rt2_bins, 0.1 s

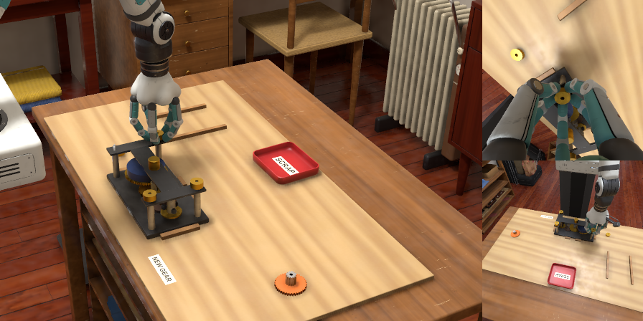R 477 187 868, 0 0 -100, 5 -100 0, 24, tips 0 -20 147, 19 -7 147, 12 16 147, -12 17 146, -19 -6 147. Base. Camera -70 -1248 1748, 39 75 -53, 89 -46 1

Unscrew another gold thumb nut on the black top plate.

0 128 129 127 128 129 141 243 128 125 128 128 128 128 130 130 128 129 126 128 128 128 128 128 128 128
